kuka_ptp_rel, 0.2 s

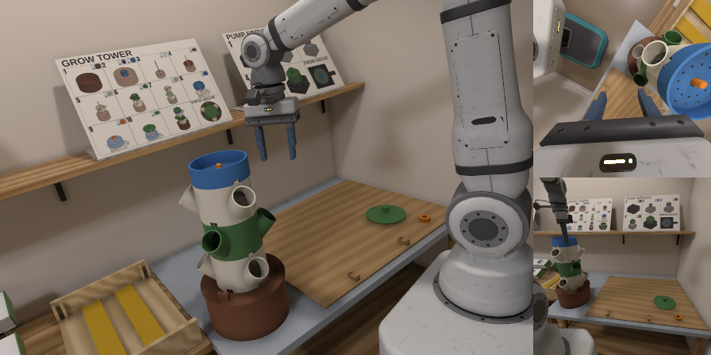R joints -10 1 109 0 69 70, 460 76 449, 1 1 -100, 86 50 1, 56. Torso joints 539. Camera -108 612 698, 71 -61 -36, -69 -71 -16

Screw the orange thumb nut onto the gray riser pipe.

PTP_REL {A1 6.85, A2 0.12, A3 4.67, A4 0.10, A5 -4.33, A6 -18.64}
